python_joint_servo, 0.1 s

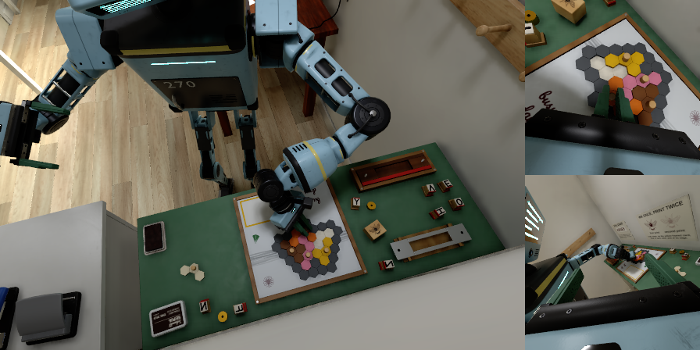R joints 45 52 9 120 -51 69 -13, 396 -236 381, 17 98 -7, 91 -18 -38, 110. L joints 90 47 -92 110 -143 100 120, 506 325 34, 36 52 -77, 82 -58 -1, 12. Torso joints 459. Base. Camera 727 242 847, -45 -5 -89, -1 100 -6
right.servo_j([0.790, 0.902, 0.149, 2.099, -0.889, 1.205, -0.219])
right.gripper.move(0.110)
left.servo_j([1.571, 0.825, -1.601, 1.925, -2.489, 1.743, 2.090])
left.gripper.move(0.012)
torso.move(0.459)
base.move(0.000, 0.000, 0.000)

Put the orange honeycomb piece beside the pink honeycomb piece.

right.servo_j([0.791, 0.902, 0.148, 2.098, -0.889, 1.205, -0.219])
left.servo_j([1.566, 0.825, -1.604, 1.921, -2.495, 1.737, 2.092])
left.gripper.move(0.007)
